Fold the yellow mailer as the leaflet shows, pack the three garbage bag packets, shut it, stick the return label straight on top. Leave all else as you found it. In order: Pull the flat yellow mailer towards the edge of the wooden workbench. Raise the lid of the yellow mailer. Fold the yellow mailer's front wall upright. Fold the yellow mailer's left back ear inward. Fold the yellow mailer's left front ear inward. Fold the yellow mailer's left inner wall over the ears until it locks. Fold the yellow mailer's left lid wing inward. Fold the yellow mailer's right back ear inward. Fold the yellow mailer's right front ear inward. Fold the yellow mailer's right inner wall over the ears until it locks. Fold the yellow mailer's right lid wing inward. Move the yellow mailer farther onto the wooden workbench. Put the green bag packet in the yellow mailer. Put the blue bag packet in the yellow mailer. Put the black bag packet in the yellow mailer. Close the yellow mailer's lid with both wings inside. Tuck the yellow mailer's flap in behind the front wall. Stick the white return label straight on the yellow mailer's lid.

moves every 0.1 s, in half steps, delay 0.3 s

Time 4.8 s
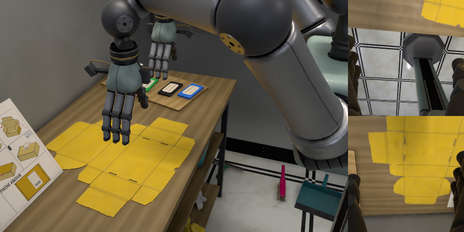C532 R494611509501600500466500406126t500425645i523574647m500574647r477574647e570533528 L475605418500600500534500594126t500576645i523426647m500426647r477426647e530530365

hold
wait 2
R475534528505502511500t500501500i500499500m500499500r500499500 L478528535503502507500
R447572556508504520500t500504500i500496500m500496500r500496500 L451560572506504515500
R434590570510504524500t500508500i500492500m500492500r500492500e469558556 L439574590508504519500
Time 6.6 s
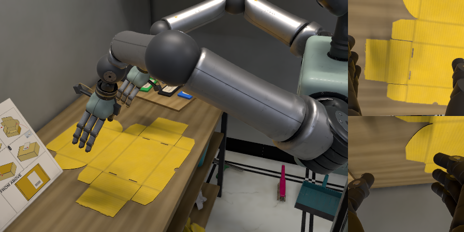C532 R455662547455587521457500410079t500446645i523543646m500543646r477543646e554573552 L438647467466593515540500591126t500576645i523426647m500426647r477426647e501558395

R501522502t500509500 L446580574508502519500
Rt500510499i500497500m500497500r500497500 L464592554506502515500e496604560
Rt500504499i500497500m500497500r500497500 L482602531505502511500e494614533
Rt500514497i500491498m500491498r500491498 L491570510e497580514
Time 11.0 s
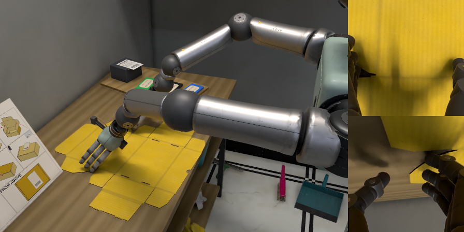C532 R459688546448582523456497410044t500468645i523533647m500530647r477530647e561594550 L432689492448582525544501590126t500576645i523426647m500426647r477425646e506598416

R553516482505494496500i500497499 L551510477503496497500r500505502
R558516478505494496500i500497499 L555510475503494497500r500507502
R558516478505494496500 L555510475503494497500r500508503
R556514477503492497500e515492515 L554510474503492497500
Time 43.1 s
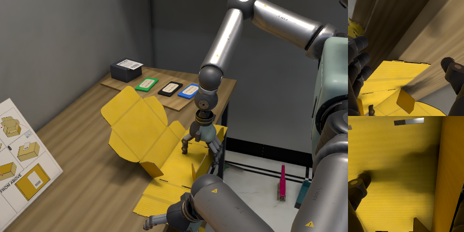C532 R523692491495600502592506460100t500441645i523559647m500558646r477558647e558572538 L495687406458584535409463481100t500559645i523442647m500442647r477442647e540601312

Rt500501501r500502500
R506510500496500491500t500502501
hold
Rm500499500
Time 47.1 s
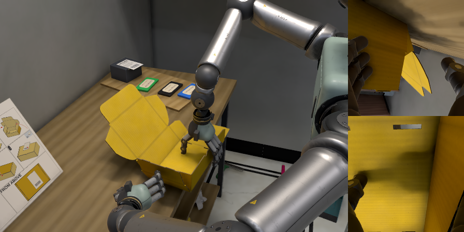C532 R523691491500600500592500460108t500436645i523562647m500561646r477561647e558572539 L473677439509540591404529496100t500560645i523442647m500442647r477443647e522606328

L492490555507528480500
Rt500514502 L503494544512522476500
L511498537513520473500
L513498536513520473500
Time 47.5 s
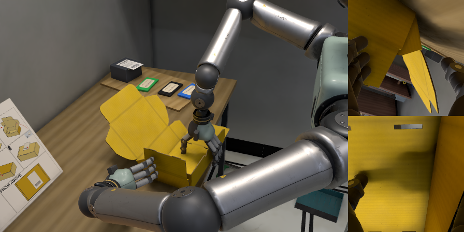C532 R523691491500600500592500460108t500436645i523561647m500561646r477561647e558572538 L469675453536534587411541521100t500560645i523442647m500442647r477441647e508609349

L517496536512520476500r500501500
L524496533511520478500r500501500
L534494519507514486500r500501500
L544492501501506493500r500501499
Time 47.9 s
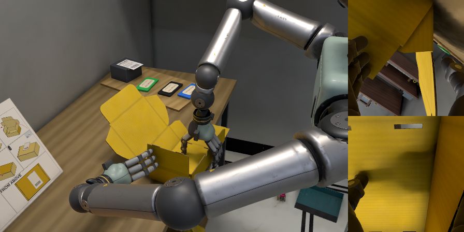C532 R523691491500600500592500460107t500437645i523561647m500561646r477561647e558572538 L471674461555516582426555538100t500560645i523442647m500442647r477441647e505619367

L549488488497500499500
L550486486494498502500
L550488486493498503500
Ri500500499 L547488487493498505500t500499500r500499500
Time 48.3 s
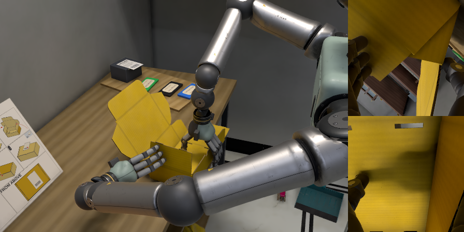C532 R523691491500600500592500460106t500438645i523561647m500561646r477561647e558572538 L478673464563508578435560547101t500560645i523442647m500442647r477442646e505624373

Rt500511502i500500499 L531492492
Rt500510502 Lt500498500
Ri500500501 Lr500499501
Rt500508502
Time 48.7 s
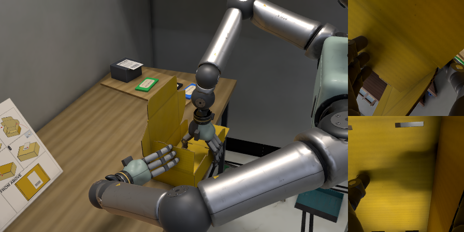C532 R523691491500600500592500460104t500439645i523561646m500561646r477561647e558572539 L488670461561513578432560543102t500561645i523442647m500442647r477442646e506618360

Ri500500501r500501500 L503496503498500501500t500497501
R507518501t500507502m500499501 L506490508493492509500t500496501
R507522501t500506501r500500499 L509484511487482516500
L510482513483476522500
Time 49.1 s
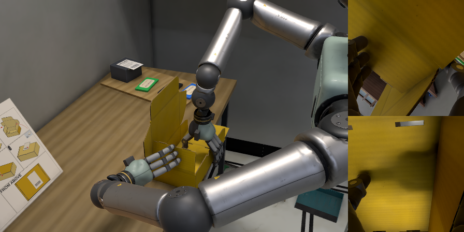C532 R523691491499600500592500460104t500440646i523562647m500561646r477561647e558572539 L488670460561513578432560542102t500561645i523442647m500442647r477442647e507617358

R507522501t500505501 L511486515483476522500r500501500
Rt500505501i500499500 L511492515488476522500
Rt500504501 L512502514491476525500t500497500i500501500e512476467
L512506514492476527500e512480471
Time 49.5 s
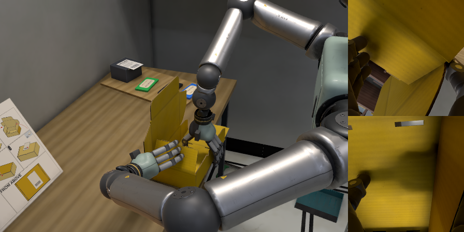C532 R523691491499600500592501460104t500440645i523562647m500561647r477561646e558572539 L490668462547528584420554527100t500560645i523441647m500442647r477441647e508610351

Ri500499500 L512506514492478529500e512484476
Rt500503502r500500501 L510508513493482531500t500499500
L510510513491486532500i500502500
L508510510487496531500i500503500
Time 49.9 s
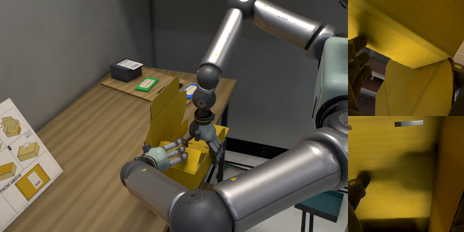C532 R523691491499600500592501460104t500439645i523561647m500561647r477561646e558572539 L492668465526541587408539509099t500559645i523441646m500442647r477442647e511605343

Rt500502501 L507508506485506532500
L505508502482512531500
Rt500501501 L504508500482514529500i500504501
L503504501488510518500
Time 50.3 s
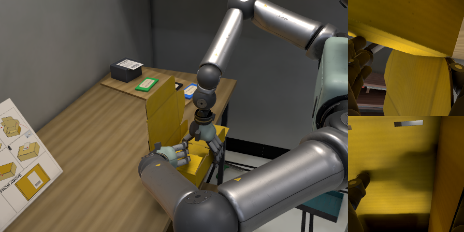C532 R523691491498600500592502460104t500439646i523561647m500561647r477561647e558572539 L493671466510551585402518501100t500560645i523440646m500442647r477442647e513602340

Rt500501501m500500499 L503500501494504507500
Rt500501501 L502500499496488500500
Rt500500501 L502500495494474496500t500495501
Ri500500501 L503502490493466492500
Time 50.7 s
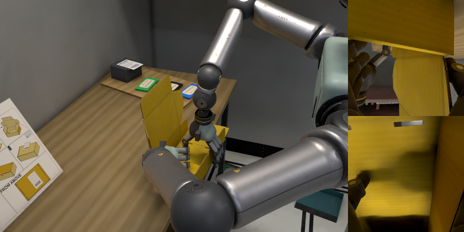C532 R523691491498600500592502460105t500439645i523561646m500561647r477561647e558572539 L493673465508559580400504506102t500561645i523442646m500442647r477442647e512599342

Rr500500499e492518497 L500504489494464492500e506498489
L500506489494466492500
Rt500500501i500499500 L500510489494466490500t500498500
Rt500500501m500500501 L501510491490466487500
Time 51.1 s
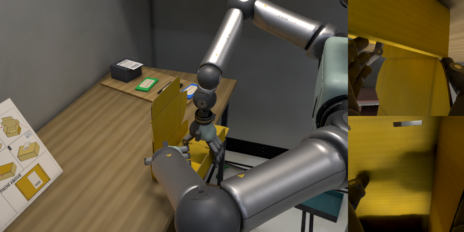C532 R524691490498600500592502460105t500438645i523561647m500561646r477561647e558572539 L493673463495561579401509487099t500558645i523443647m500442647r477442647e513599339

Rt500499500r500500501 L501508493487470484500t500501500i500500501
L503508497482474483500t500502500i500499500
L501508497477478481500i500499500
R503520503 L503506497476480479500t500502500
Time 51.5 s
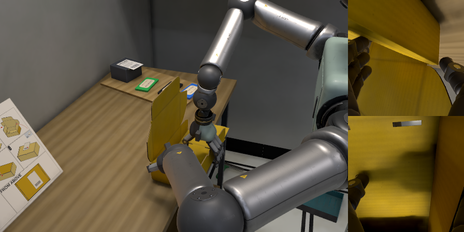C532 R524691490498600501592502460106t500437645i523561647m500561646r477561646e558572538 L493674460481566572409516462098t500557645i523444647m500442647r477442647e514598338

L503506497477478481500
L502506495477478481500e479462558
L502506495476478479500i500499500
Rt500500501 L502506495476478479500
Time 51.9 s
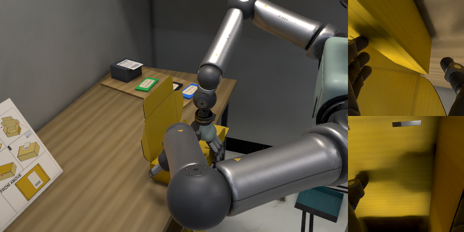C532 R524691490498600500592502460107t500437645i523561647m500561647r477561647e558572538 L494675459481579558420521444099t500559645i523443647m500442647r477442647e510594345

L503508497476480479500
Rm500500499r500500499 L503508497475480480500
Rt500501500 L503508497475480482500
Ri500500499 L503510497475482482500i500501500
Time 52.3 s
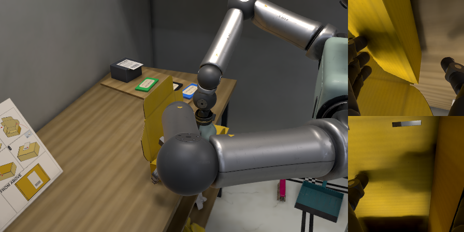C532 R524691490499600500592502460107t500437645i523561647m500561647r477561647e558572538 L494677457486590541434522428100t500559645i523442647m500442647r477442647e506587357

L505512496475482480500
Rt500501501 L505512496475482480500i500502500
Rr500500501 L504512494473482483500
Rm500500501 L502514495472490494500i500503500
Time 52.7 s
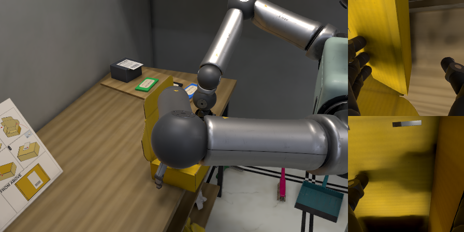C532 R524691490499600500592501460106t500437644i523561646m500561646r477561646e558572538 L495679455495597523448517416100t500559645i523440646m500442647r477442647e503583369

Ri500499501 L500516496471498508500m500501500
Rt500501502m500499501 L500516500469500513500
L501518502469500515500e512478592
Rr500499500 L499522498475502512500m500501500e516476582
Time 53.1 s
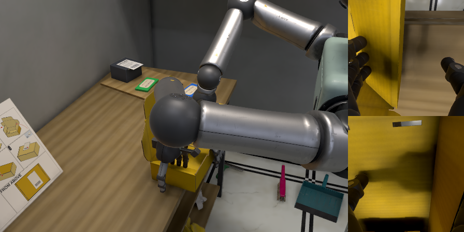C532 R524691490499600500592501460107t500437644i523561646m500562646r477562647e558572538 L496681453502600504458504409101t500560645i523442646m500441647r477442647e502582382

L495524493480502510500i500501501e512494562
R504520505 L493518488e504502526
R505520507 L491508482i500501501
R507520508 L489500479
